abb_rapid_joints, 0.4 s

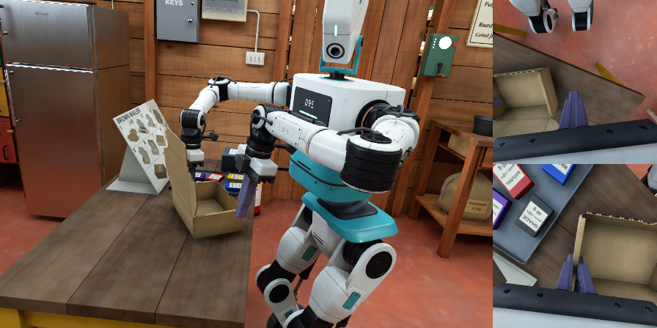R joints 87 43 -100 103 -95 79 -125, 453 -190 38, 1 0 -100, -11 99 0, 9. L joints 89 43 -88 127 83 -85 90, 382 120 120, 15 -9 -98, -10 99 -11, 0. Torso joints 325. Base. Camera 681 860 541, -36 -87 -34, -93 35 8
T_ROB_R: MoveAbsJ [87.1,42.9,-99.7,103.2,-95.2,78.7,-125.0], vmax, fine, tool0;
T_ROB_R: g_MoveTo 9.0;
T_ROB_L: MoveAbsJ [89.5,43.2,-88.3,126.7,82.5,-85.2,90.1], vmax, fine, tool0;
T_ROB_L: g_MoveTo 0.0;
Set_torso [325.5];
Set_base [0.0,0.0,0.0];

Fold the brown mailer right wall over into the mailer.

T_ROB_R: MoveAbsJ [87.2,42.9,-99.6,103.1,-94.9,78.9,-125.1], vmax, fine, tool0;
T_ROB_R: g_MoveTo 28.0;
T_ROB_L: MoveAbsJ [89.4,43.1,-88.3,126.7,82.5,-85.2,90.2], vmax, fine, tool0;
